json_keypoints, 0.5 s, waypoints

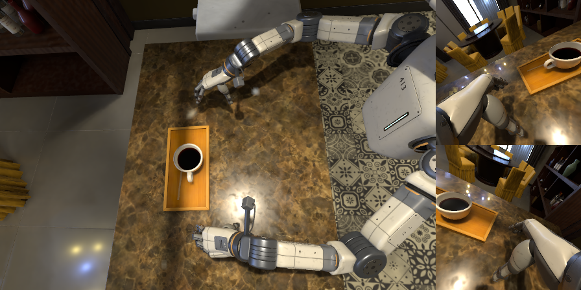R 606 -109 1003, 7 24 -97, 100 -6 5, 96, tips 15 -12 123, 21 106 124, 4 106 125, -13 107 122, -28 105 102. L 581 324 1006, 7 -22 -97, -99 -11 -5, 96, tips 15 12 123, 21 -106 124, 4 -106 125, -12 -107 122, -28 -103 103. Camera 503 318 1739, 11 -33 -94, -99 -3 -10
{"right": {"points": [598.1, -137.5, 1119.2, 548.2, -105.5, 999.8, 663.8, -112.4, 1005.9], "thumb": [14.9, -12.0, 122.9], "index": [20.9, 105.8, 124.2], "middle": [4.4, 106.3, 125.2], "ring": [-12.5, 106.7, 121.7], "little": [-28.4, 104.6, 102.1]}, "left": {"points": [572.8, 350.2, 1122.5, 523.6, 318.0, 1002.9, 638.8, 330.3, 1008.4], "thumb": [15.1, 12.2, 122.9], "index": [21.3, -105.9, 124.2], "middle": [3.9, -105.9, 125.0], "ring": [-12.4, -107.1, 121.8], "little": [-27.5, -103.2, 102.8]}}

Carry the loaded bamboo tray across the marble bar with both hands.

{"done": true}
